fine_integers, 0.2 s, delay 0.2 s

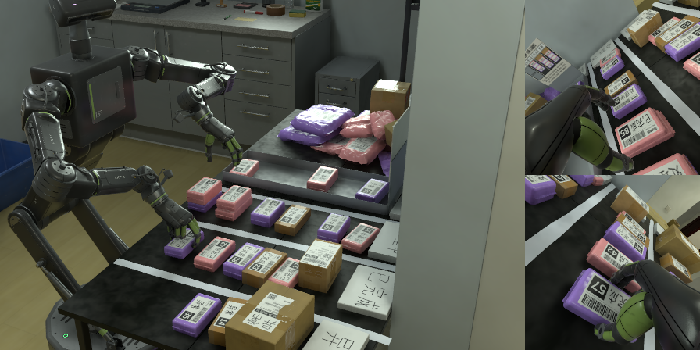R 450 -139 37, 7 0 -100, 100 2 7, 61, tips 15 8 124, 24 84 125, 6 84 125, -10 43 56, -22 42 51. L 432 132 181, 8 0 -100, -100 -2 -8, 85, tips 14 3 124, 24 -96 126, 7 -97 125, -10 -40 66, -22 -39 60. Base. Camera 1416 -1481 1073, -41 79 -45, 89 45 -2
44984,-13867,3664,21682,22079,780,6085,1541,796,12433,2361,8386,12536,574,8375,12509,-998,4327,5558,-2191,4186,5056,43218,13230,18110,-22020,21612,-854,8462,1448,315,12445,2373,-9643,12568,672,-9653,12530,-1021,-4013,6621,-2166,-3863,5982,0,0,0

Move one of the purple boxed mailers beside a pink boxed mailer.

47217,-13672,2954,21849,22260,-100,4607,1641,4296,11733,2240,6676,12335,536,6571,12108,-1010,4356,5548,-2152,4187,5047,43238,13233,18107,-22021,21612,-853,8486,1453,367,12439,2371,-9684,12562,671,-9738,12529,-1027,-4009,6611,-2138,-3860,5988,-1,-1,0
